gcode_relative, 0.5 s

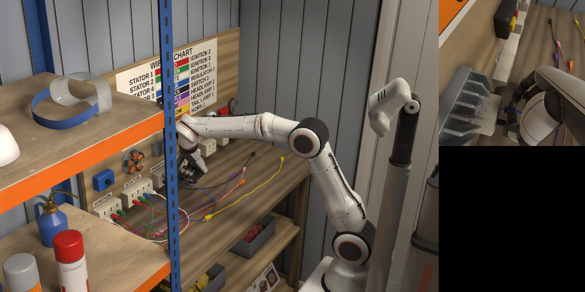R 753 25 48, 41 33 -85, -10 -91 -40, 0, tips 23 53 154, 27 80 157, 10 64 90, -14 61 79, -31 59 72. Base. Camera -291 1284 1011, 50 -74 -45, -83 -56 1

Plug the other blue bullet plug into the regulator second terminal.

G91 G1 X5.3 Y0.2 Z0.1
